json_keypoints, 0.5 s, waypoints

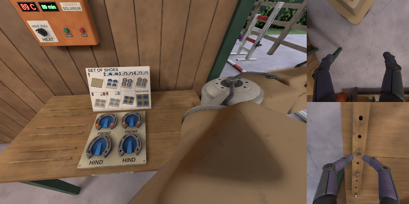R -29 -557 61, 0 0 -100, 78 62 0, 22, tips 0 -20 146, 0 19 146. L 307 313 97, 0 0 -100, -63 77 0, 126, tips 0 74 147, 0 -73 147. Base. Head -56 44. Camera 62 -70 610, 40 -60 -70, -83 -56 0
{"right": {"points": [-29.1, -557.0, 181.4, -45.3, -569.7, 61.4, -12.5, -543.5, 61.5], "thumb": [0.0, -19.7, 146.0], "index": [0.0, 18.9, 146.3]}, "left": {"points": [306.3, 312.3, 216.9, 260.3, 369.2, 96.9, 352.9, 256.2, 96.8], "thumb": [0.0, 74.1, 146.5], "index": [0.0, -73.0, 146.8]}, "base": [0.0, 0.0, 0.000], "head": [-0.982, 0.772]}

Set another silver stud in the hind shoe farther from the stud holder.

{"right": {"points": [-27.7, -554.5, 181.4, -43.9, -567.4, 61.4, -11.0, -541.1, 61.5], "thumb": [0.0, -19.8, 146.0], "index": [0.0, 19.1, 146.2]}, "left": {"points": [306.0, 312.6, 216.9, 260.1, 369.5, 96.9, 352.7, 256.5, 96.9], "thumb": [0.0, 74.0, 146.6], "index": [0.0, -72.6, 146.9]}, "base": [-0.1, -0.2, 0.000]}
